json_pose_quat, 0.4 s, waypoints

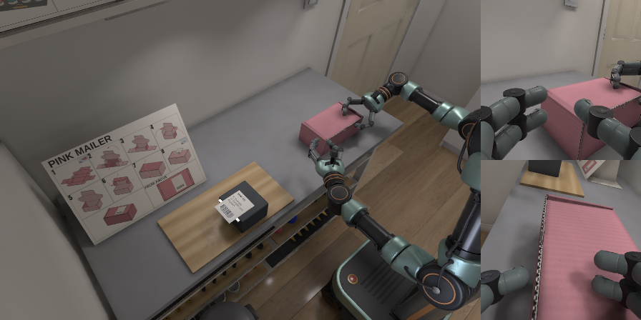R 513 -39 95, 14 91 -40, 96 -2 27, 52, tips 0 -35 133, 12 35 134, -12 33 134. L 464 190 149, 79 -61 -3, -61 -79 2, 23, tips 0 21 146, 12 -20 147, -12 -20 147. Base. Camera 69 872 913, 51 -41 -76, -62 -78 0
{"right": {"position": [0.513, -0.039, 0.095], "rotation": [0.292, -0.545, -0.635, -0.464], "gripper": 0.052, "thumb": [0.000, -0.035, 0.133], "index": [0.012, 0.035, 0.134], "middle": [-0.012, 0.033, 0.134]}, "left": {"position": [0.464, 0.190, 0.149], "rotation": [0.230, 0.681, -0.223, 0.658], "gripper": 0.023, "thumb": [0.000, 0.021, 0.146], "index": [0.012, -0.020, 0.147], "middle": [-0.012, -0.020, 0.147]}, "base": [0.000, 0.000, 0.000]}

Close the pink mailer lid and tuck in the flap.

{"right": {"position": [0.514, -0.043, 0.106], "rotation": [0.287, -0.533, -0.650, -0.460], "gripper": 0.065, "thumb": [0.000, -0.044, 0.142], "index": [0.012, 0.045, 0.145], "middle": [-0.012, 0.042, 0.147]}, "left": {"position": [0.465, 0.182, 0.147], "rotation": [0.200, 0.659, -0.306, 0.657], "index": [0.012, -0.020, 0.146], "middle": [-0.012, -0.019, 0.146]}}
